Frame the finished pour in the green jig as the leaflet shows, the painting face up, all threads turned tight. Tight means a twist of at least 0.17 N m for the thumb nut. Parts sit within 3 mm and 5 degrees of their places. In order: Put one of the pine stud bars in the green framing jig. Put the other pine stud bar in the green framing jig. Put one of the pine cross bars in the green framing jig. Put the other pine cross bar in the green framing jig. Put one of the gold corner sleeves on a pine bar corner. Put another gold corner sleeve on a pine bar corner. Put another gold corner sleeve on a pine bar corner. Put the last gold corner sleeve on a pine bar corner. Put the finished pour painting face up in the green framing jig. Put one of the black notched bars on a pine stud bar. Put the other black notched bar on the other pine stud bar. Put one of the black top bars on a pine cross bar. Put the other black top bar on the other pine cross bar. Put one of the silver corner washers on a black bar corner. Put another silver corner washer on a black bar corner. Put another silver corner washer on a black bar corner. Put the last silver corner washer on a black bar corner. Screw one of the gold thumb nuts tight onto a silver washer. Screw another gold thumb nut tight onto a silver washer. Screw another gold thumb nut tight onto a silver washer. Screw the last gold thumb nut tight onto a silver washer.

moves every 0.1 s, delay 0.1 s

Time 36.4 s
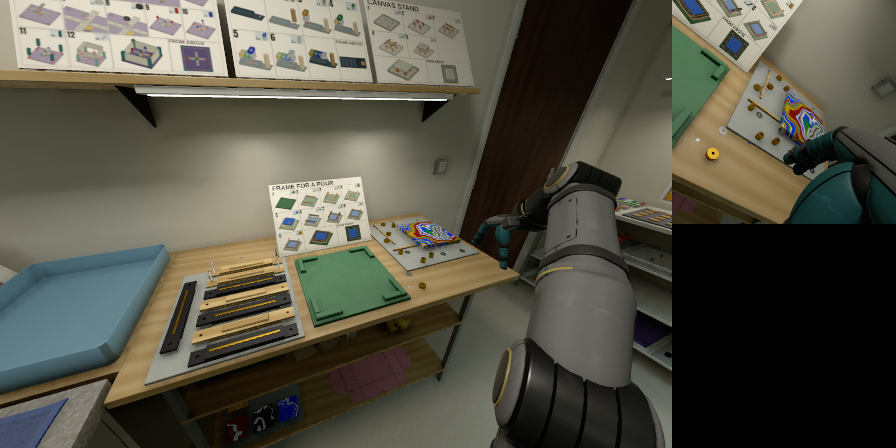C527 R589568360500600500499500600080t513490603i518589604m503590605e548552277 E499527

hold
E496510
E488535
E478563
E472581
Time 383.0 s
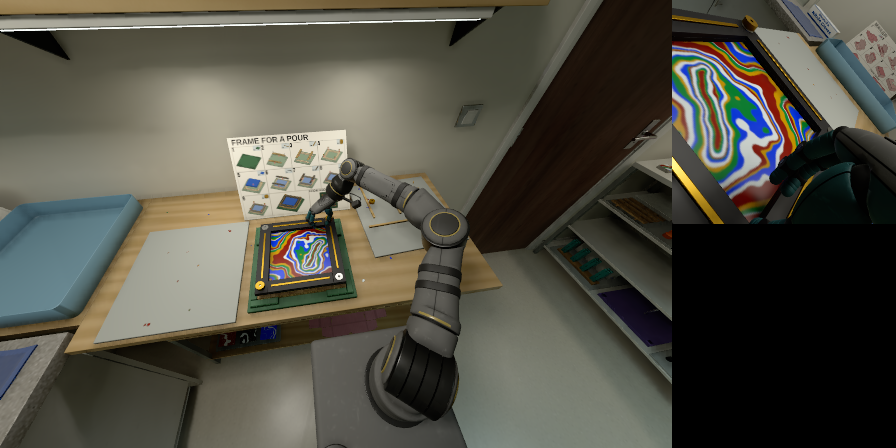C548 R488640382498600499404498472030t514519604i520562606m505562605e557589328 E491549

R518500520501489498500
R509499524501490498500
R503499518501493499500
R501499510500496499500
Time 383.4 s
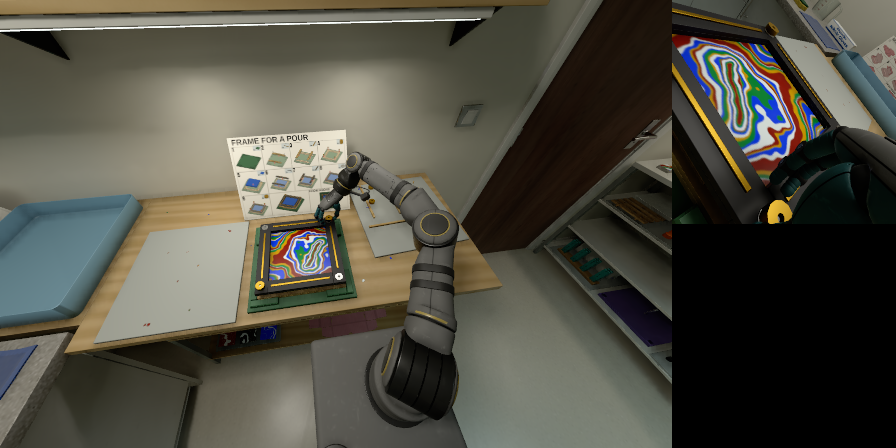C548 R494640388499600500408499461031t513518604i520562606m505562605e553592330 E491549

hold
hold
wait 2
R497500498499500502500
R494500496499500504500
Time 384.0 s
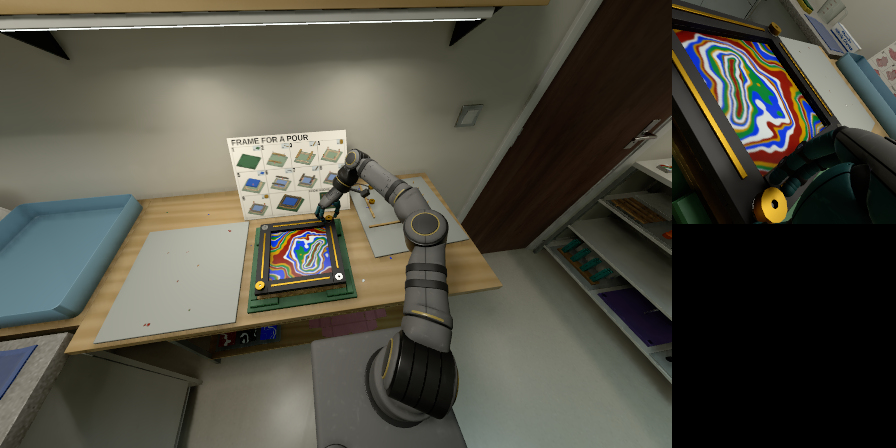C548 R494640389500600500409500459031t513517604i520562606m505562605e549593332 E491549

R493500492
R495500489
R494499487
R492499486t500502500
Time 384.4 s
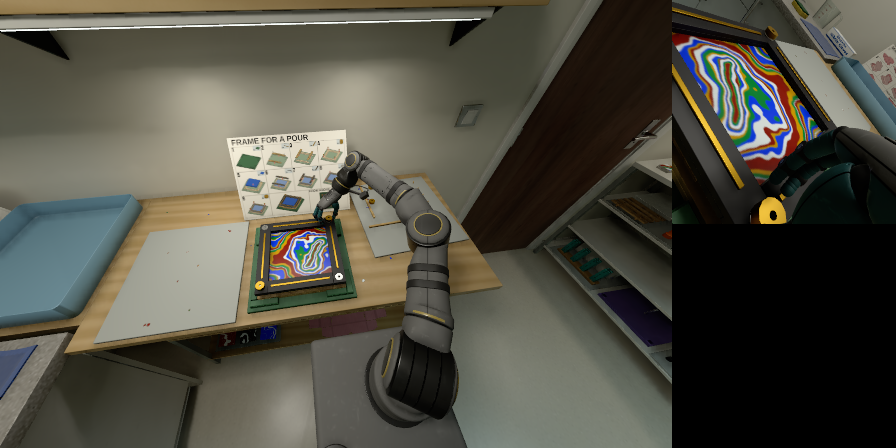C548 R492641387497600499409497459034t513515604i520562606m505562605e551593331 E491549

R488499488t500504500
R484499492499500500500t500507500
R482499500t499509500
R483500507t498510499
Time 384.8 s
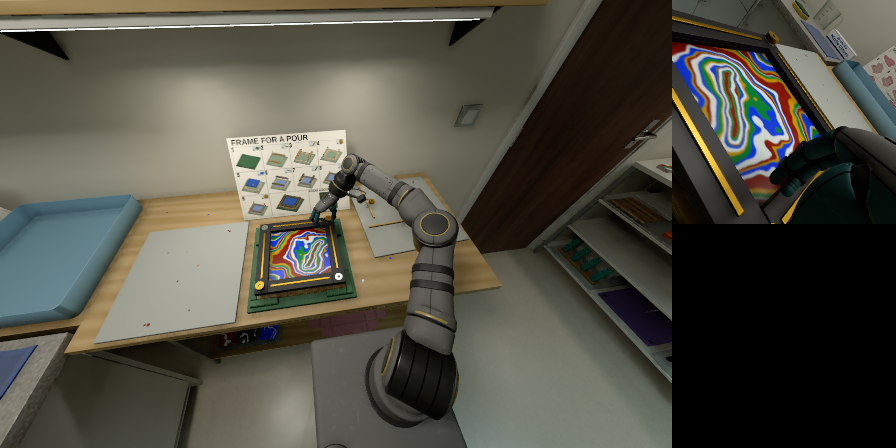C548 R488640384497600499409497459037t515512605i520562606m505562605e552592331 E491549

R489500514t495509499
R495500518
R503501519t493501499
R509501517t495498500
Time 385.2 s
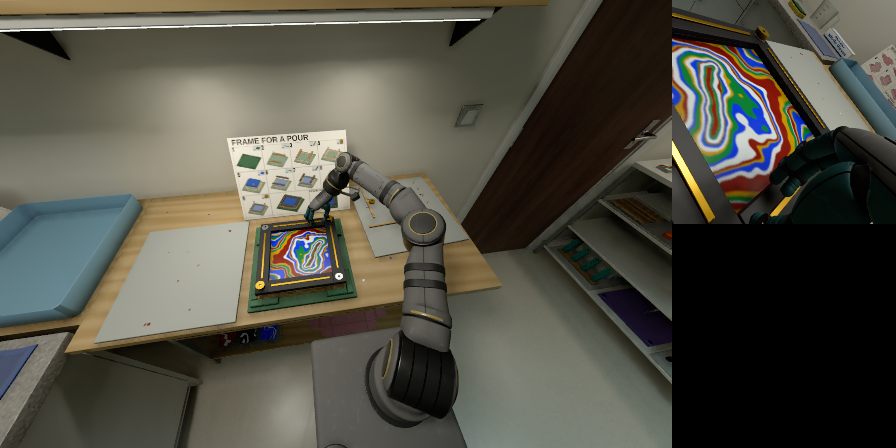C548 R485640387497600498409496459025t513524604i520562606m505562605e545594333 E491549

R511500516t497495500
R511500513501500499500t499494501
R512500507t501495501
R515500500501500498500t503497501
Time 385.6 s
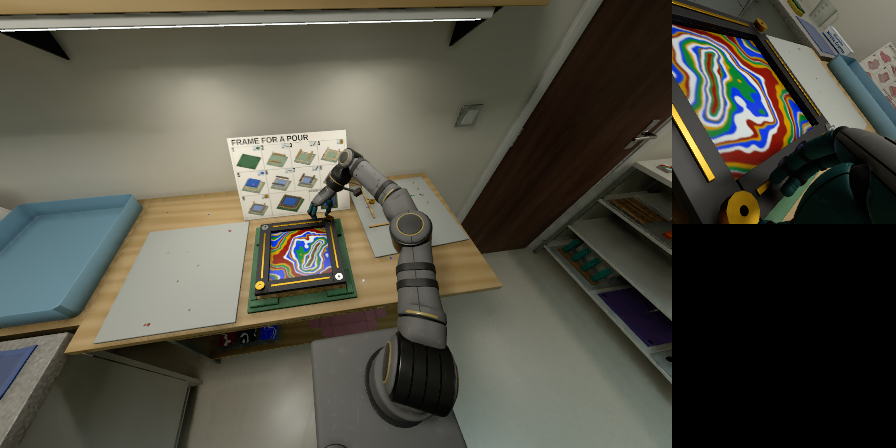C548 R488641392497600498409497459028t510520604i520562606m505562605e542596334 E491549

R517499493501500498500t503498500
R516498489501500498500
R511498490
hold
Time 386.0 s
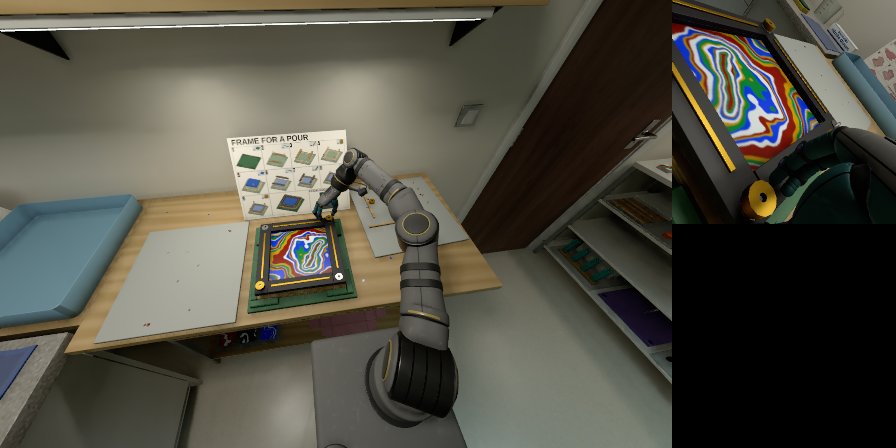C548 R493641391499600499409499459032t512517604i520562606m505562605e546594333 E491549

R502499497
hold
hold
hold
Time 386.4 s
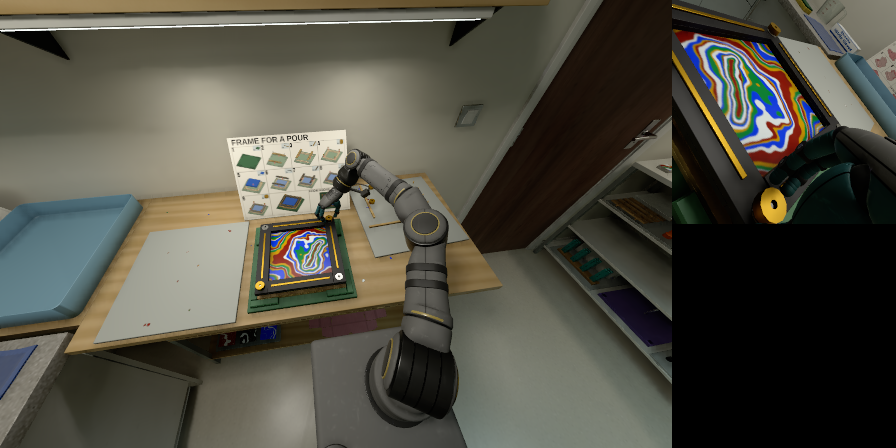C548 R494640389500600500409500459032t513517604i520562606m505562605e549592332 E491549

R500501500t500505500i500493500m500495500
R499502500t500511500i500488500m500489500
Rt500503500i500498500m500499500
Rt501511498i499495498m500495498
Rt500503499i500496499m500498499
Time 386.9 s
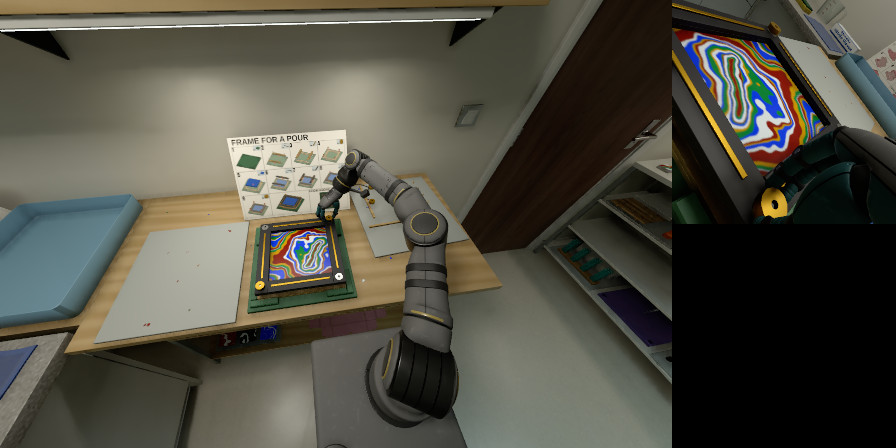C548 R494641389500600500409500459021t513522605i520555606m506556605e549593332 E491549

Rt501512497i499491498m500492498
Rt502519494i499488497m499490497
R500499500500503500500t502522492i498488496m499490496e504502500
R500499501500517500500t502522492m499490496
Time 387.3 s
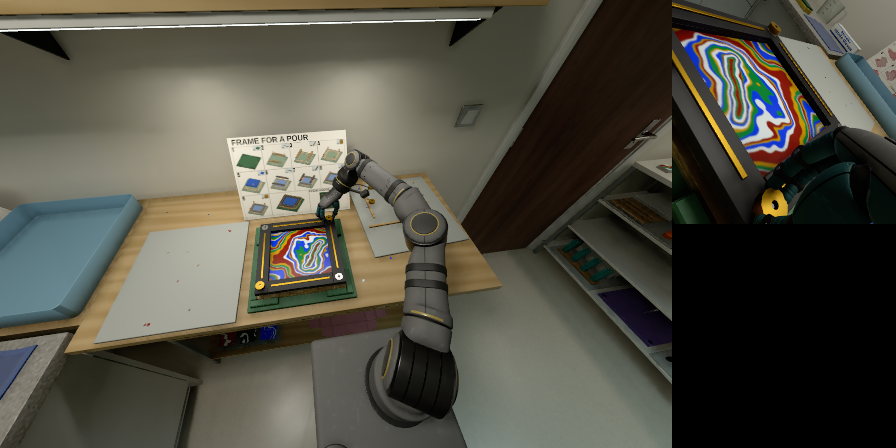C548 R494641389500600500409500459016t513524604i520552605m505553604e549593332 E491549

R500499501500533500500t502522492i498489496
R500499500500546500500
R501499500500552500500
R501500500500555500500
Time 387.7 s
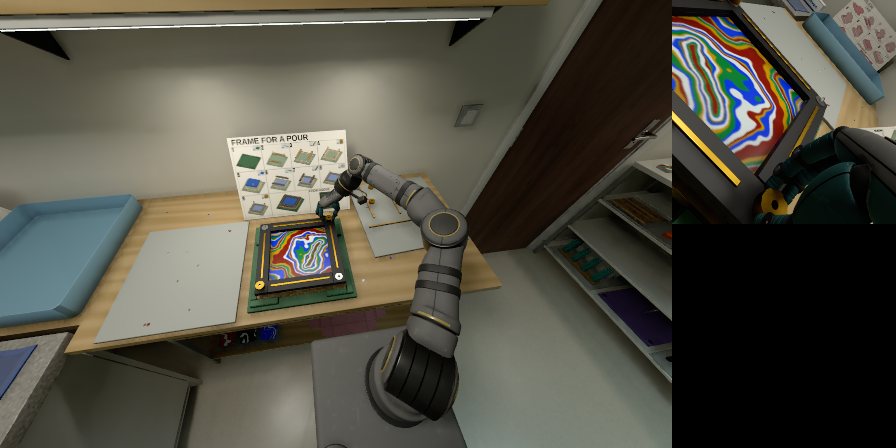C548 R493641389501600500400500500016t513524604i520552605m505553605e560586326 E491549

R501500500500555500500
R501500500500555500500
R500500500500555500500
R500501500501555500500
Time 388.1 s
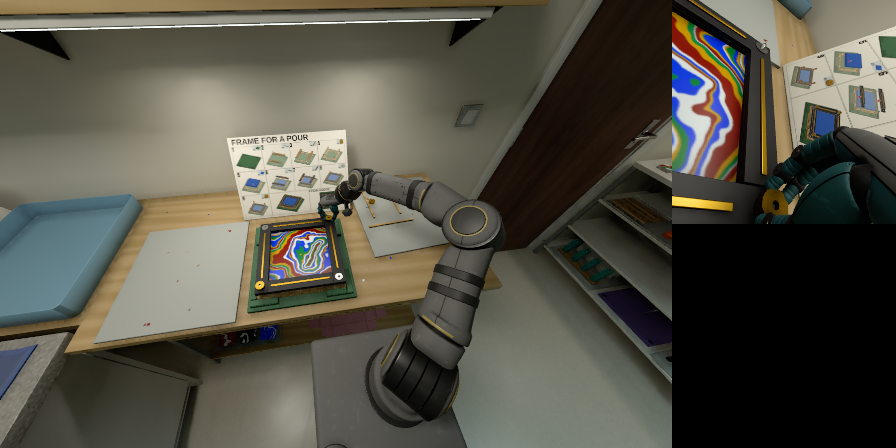C548 R493641389501600499414501551016t512524604i520552605m505554605e561573319 E491549

R501501500501555500500
R502501500501555501500
R502499501501555501500e426472472
R502498501501555501500
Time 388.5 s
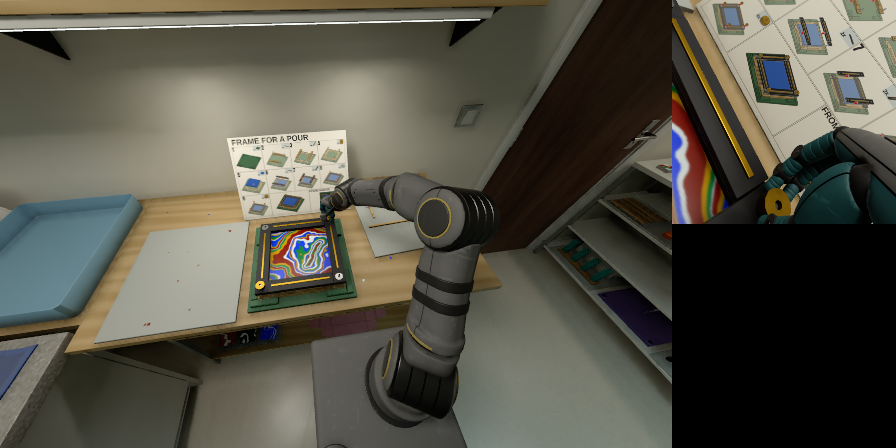C548 R493641389501600499458501591015t511525604i520551605m505555605e542556309 E491549

R502498501501555500500
R502498501501556499500
R502499501501556499500t506521492i498489496m500488495
R501499501501556499500
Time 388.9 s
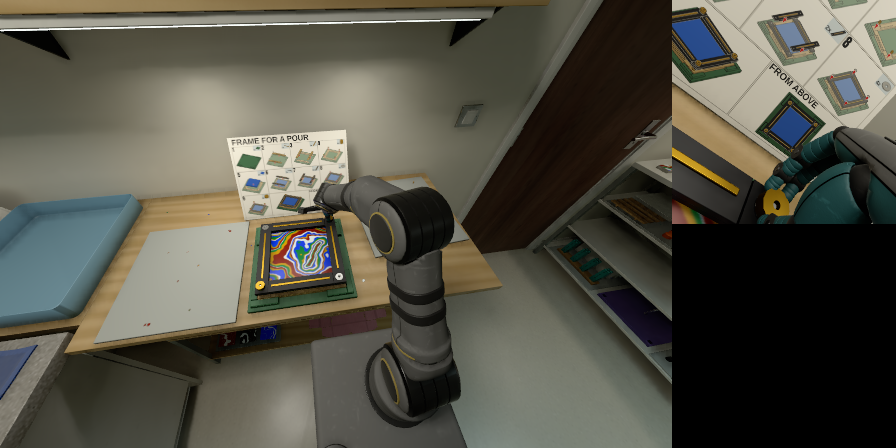C548 R494641389499600499525501597015t511525604i520552605m505555605e521553304 E491549

R501499500501555499500
R501499500500555499500
R501499500500555499500
R501499499500555499500t508522492
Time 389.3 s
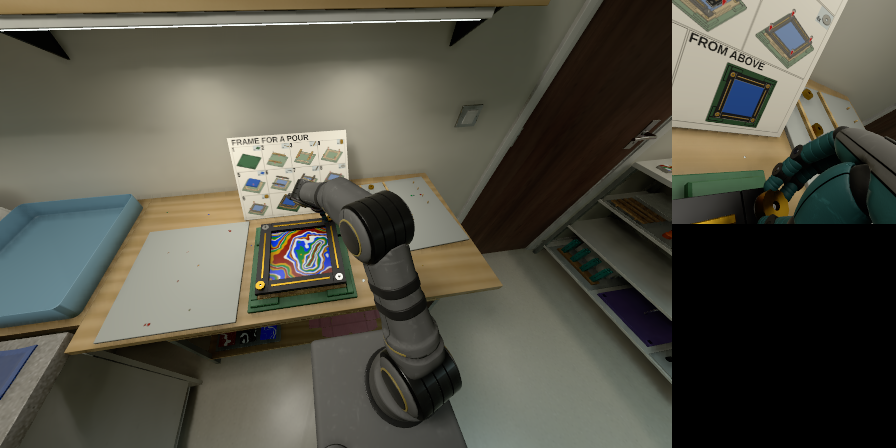C548 R494641390499600500571501571015t509524604i521551605m506555605e514558307 E491549

R500499499500555499500
R500499498500555500500
R500499498500552500500t511522492
R500499498499538500500
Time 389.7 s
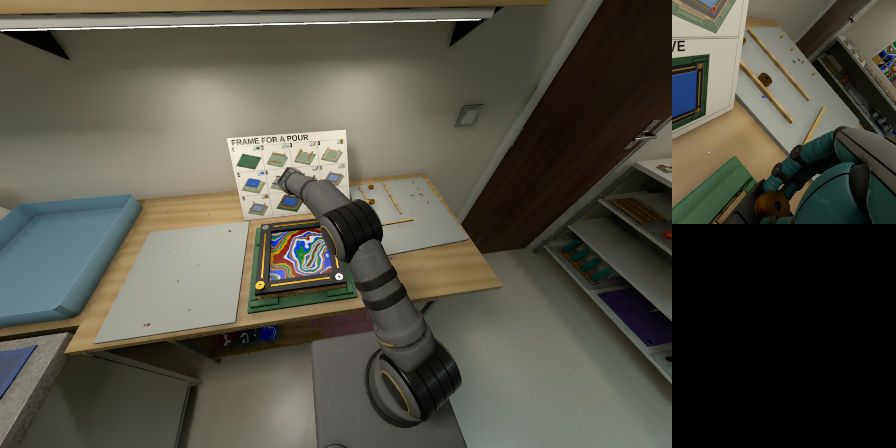C548 R494641390500600500599500510015t508525603i521550605m506556605e505573317 E491549

hold
R501499497t513521492i496490496m498486494
hold
R500499497500501500500
